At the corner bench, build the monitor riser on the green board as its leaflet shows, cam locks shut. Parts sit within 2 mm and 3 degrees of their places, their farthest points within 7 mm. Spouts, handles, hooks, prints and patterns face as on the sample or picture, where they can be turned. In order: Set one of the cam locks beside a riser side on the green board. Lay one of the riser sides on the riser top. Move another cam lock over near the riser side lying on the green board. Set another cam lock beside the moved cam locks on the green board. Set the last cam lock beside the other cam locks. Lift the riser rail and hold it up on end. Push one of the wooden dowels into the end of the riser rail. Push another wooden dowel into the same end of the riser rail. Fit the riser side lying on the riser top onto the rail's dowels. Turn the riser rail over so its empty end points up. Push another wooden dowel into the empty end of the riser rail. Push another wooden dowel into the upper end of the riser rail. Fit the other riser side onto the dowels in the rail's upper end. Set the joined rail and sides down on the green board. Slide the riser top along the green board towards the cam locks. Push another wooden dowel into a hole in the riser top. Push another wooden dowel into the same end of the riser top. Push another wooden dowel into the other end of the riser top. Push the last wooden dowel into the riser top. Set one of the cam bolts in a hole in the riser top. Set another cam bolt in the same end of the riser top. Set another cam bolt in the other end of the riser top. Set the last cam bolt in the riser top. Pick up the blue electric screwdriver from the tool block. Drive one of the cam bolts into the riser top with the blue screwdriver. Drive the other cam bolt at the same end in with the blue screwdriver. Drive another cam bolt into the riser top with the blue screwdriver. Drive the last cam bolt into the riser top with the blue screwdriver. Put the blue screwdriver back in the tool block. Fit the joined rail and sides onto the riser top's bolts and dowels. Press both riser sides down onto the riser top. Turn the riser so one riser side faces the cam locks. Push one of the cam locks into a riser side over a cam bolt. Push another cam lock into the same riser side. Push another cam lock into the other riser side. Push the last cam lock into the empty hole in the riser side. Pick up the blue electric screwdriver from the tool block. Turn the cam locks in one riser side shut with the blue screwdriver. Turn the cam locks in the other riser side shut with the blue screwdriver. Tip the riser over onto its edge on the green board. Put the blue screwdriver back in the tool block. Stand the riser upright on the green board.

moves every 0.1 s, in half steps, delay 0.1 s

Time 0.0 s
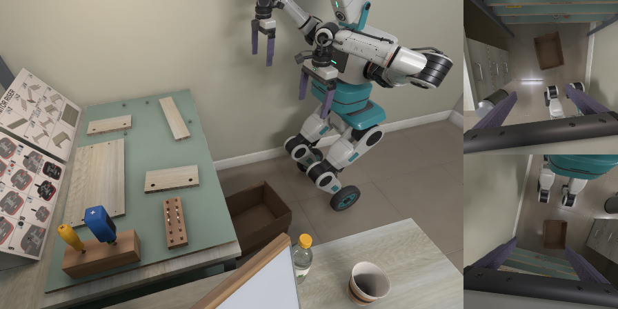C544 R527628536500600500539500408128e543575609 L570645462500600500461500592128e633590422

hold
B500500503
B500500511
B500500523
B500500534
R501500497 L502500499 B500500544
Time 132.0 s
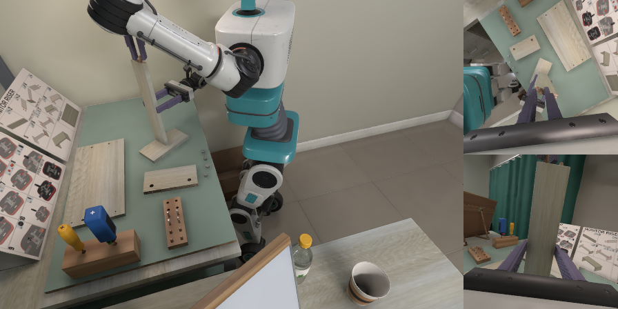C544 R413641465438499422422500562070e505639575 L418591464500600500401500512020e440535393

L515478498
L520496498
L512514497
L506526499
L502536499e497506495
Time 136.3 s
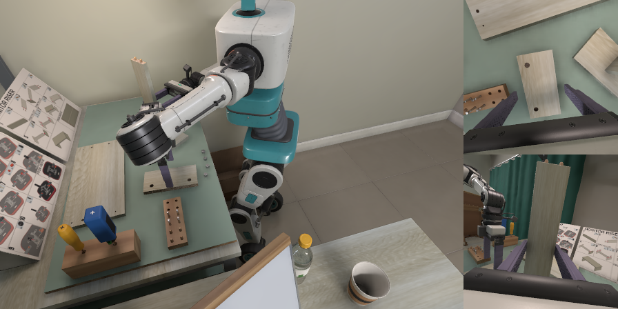C544 R414641465438499422422500562070e505639575 L434680414500600501484499599124e453583347

hold
hold
L500508500
L497518499500498500500
L497532499
L497542499499498498500
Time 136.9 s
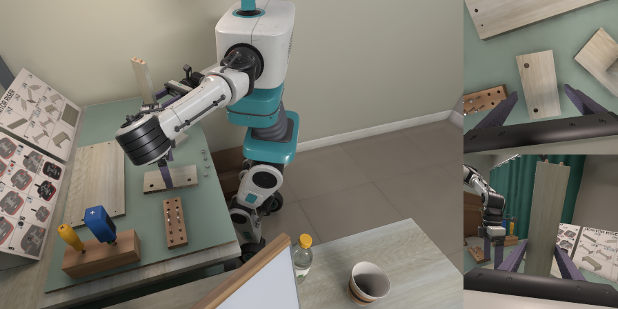C544 R414641465438499422422500562070e505639575 L434682414500600501484499599124e452584348

L497540499498498501500
L496530500500498500460
L497514499500498500460
L500504500500500500460
hold
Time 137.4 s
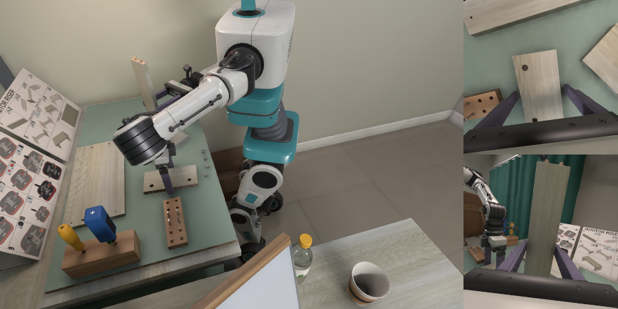C544 R413641465438499422422500562070e505639575 L433690414500600500482500598124e449587351

L500500500500500500460
L500500500500500500490
L500500500500500500490
L500500500500500500490
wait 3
L500494500
L500484500
L498462501500502500500
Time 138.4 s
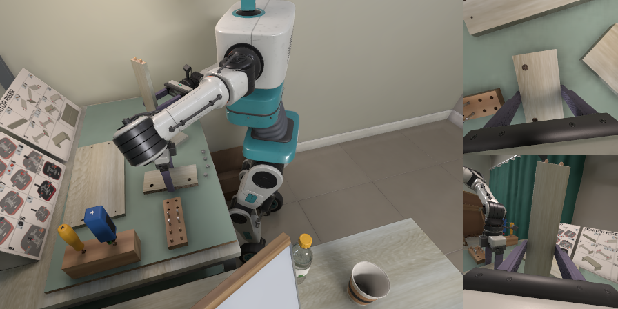C544 R413641465438499422422500562070e505639575 L433689414500600500482500598100e450586350

L498442504500510500500
L499432510500530500500
L499430519500552500500e502472499
L501426525500572500500e492466507
L500424528500586500500
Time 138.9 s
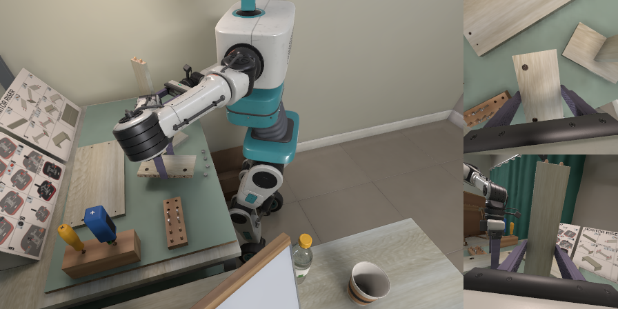C544 R413641465438499422422500562070e505639575 L433673417500600500512500599100e452581348

L499422531500590500500
L498422532500592500500
L498422532500592500500
L499422531500592500500e484462521
L498420529500592500500e487456521
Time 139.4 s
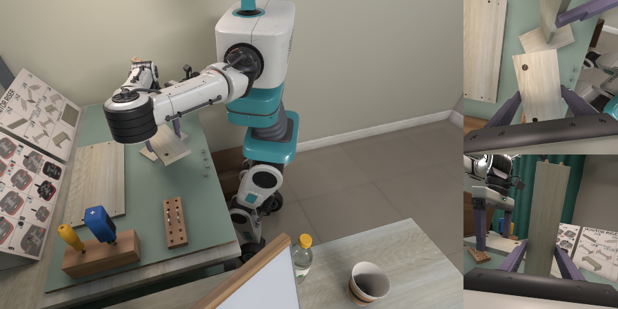C544 R413641465438499422422500562070e505639575 L433651426500600500584500554100e448573352

L498420529500590500500
L500416532500582500500
L502408536500574500500
L506398538500558500500
L508388542500544500500e489444541
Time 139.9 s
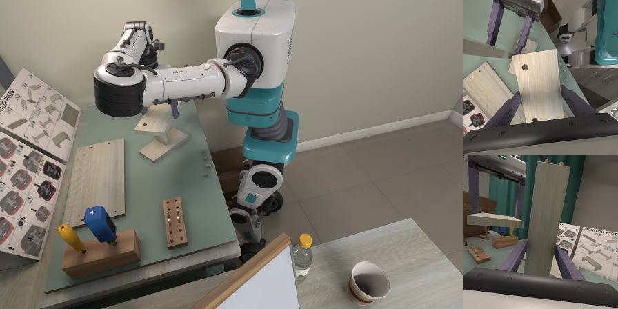C544 R413641465438499422422500562070e505639575 L434624436500600500597500474100e443560361

L509384543500538500500e491440544
L509384543500536500500e493444548
L510388541500534500500e496448549
L510396536500530500500e498452548
L507422528500522500500e500466535
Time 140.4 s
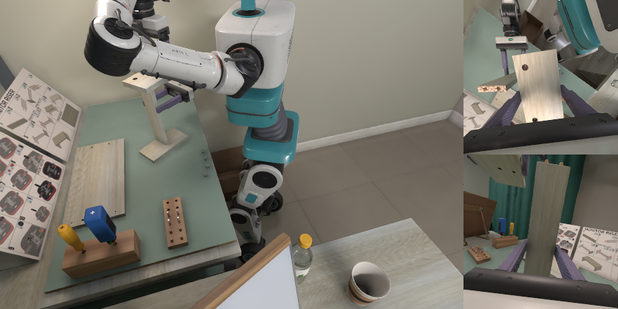C544 R413641465438499422422500562070e505639575 L436595446500600500584500445100e442547372

L504452519501514502500e501480522
L500478507e501492509
L499494503500502500500e500498500
hold
L500500500
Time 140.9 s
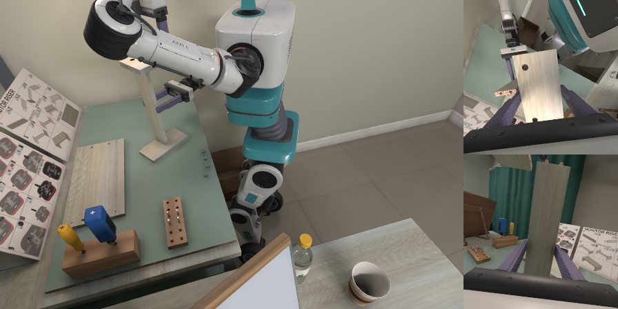C544 R413641465438499422422500562070e505639575 L437586449500600500578500438100e441541378

hold
hold
hold
L499500498
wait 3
L489500509
L477502520
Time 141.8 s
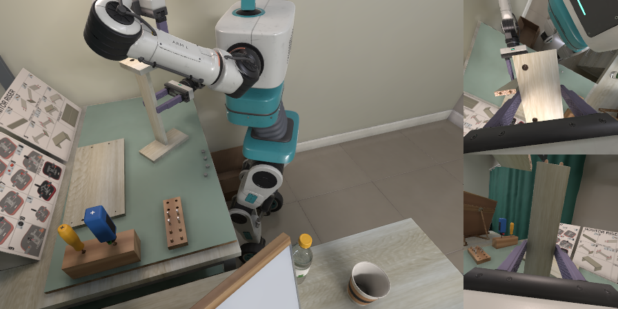C544 R413641465438499422422500562070e505639575 L437586449500600500578500438100e441542378

L457506537
L440506549
L435510552e479502552
L439514547e483502547
L456516532e487506533
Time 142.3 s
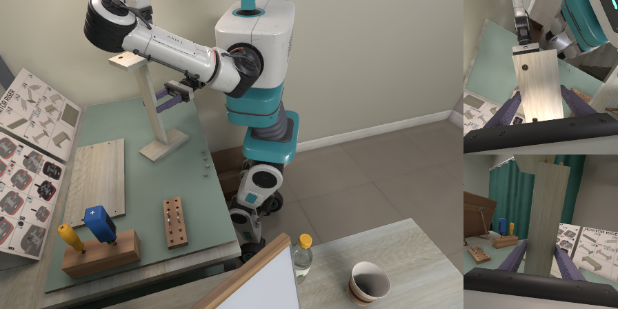C544 R413641465438499422422500562070e505639575 L423588461501600499578499438100e436542389

L474518520e493506516
L489510509
hold
hold
hold
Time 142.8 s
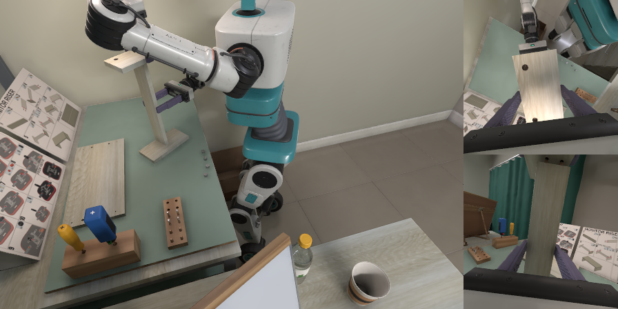C544 R413641465438499422422500562070e505639575 L418591464500600500578500438100e434543394

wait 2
L500500500
L500504500
L500508500
L500510500
L500510500
L500510500
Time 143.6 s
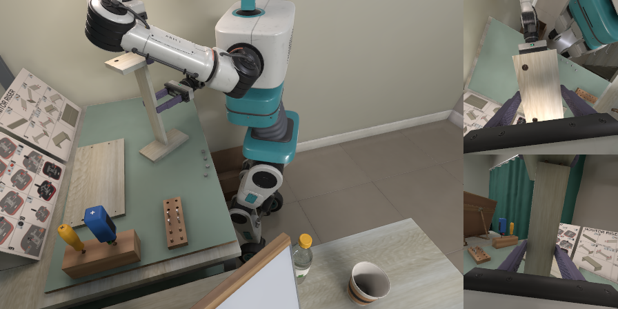C544 R413641465438499422422500562070e505639575 L418593464500600500578500438100e434544394

hold
L499510498
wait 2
L500514500
L500518500
L499526498
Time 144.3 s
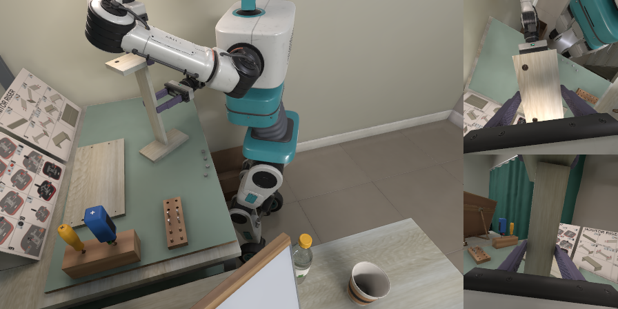C544 R414641465438499422422500562070e505639575 L418593465499600500578501438100e434544393

L499534498
L499536498
L499536498
L499536498
hold
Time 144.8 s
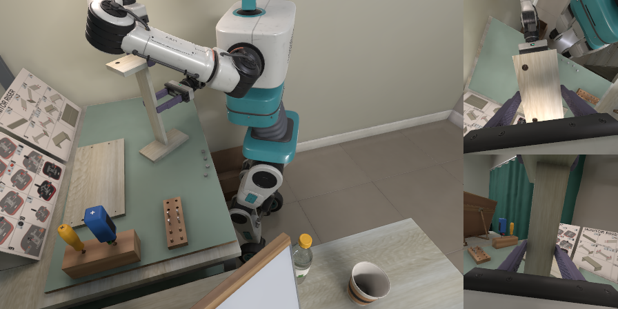C544 R414641465438499422422500562070e504638575 L418595465499600500578501438100e433545393

hold
L499530498499500498500
R497500499499500498500
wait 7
R497500499499500498534 L499528498
R497502499500500500500 L499522498
L499514498
L499508498
L499502498499496498500
